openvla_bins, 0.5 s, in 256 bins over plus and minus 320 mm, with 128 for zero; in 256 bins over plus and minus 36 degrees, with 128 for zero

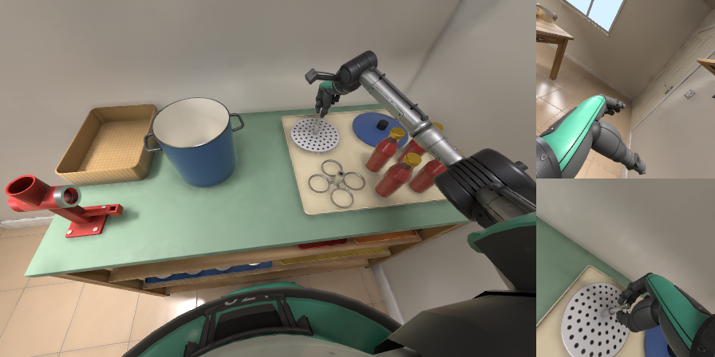R 183 -228 679, -1 57 82, -7 -82 57, 9, tips 15 34 124, 24 58 126, 6 58 126, -10 40 66, -21 39 60. L -650 110 263, -60 -43 68, 78 -50 37, 96, tips 15 12 123, 21 -106 124, 4 -106 125, -13 -107 122, -28 -104 102. Base. Camera 542, 1 -57 -82

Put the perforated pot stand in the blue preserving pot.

128 128 128 128 128 128 0 128 132 127 127 126 127 128 126 127 128 128 127 128 128 127 128 128 128 128 128 128 255 128 128 128 128 128 128 128 128 128 128 128 128 128 128 128 128 128 128
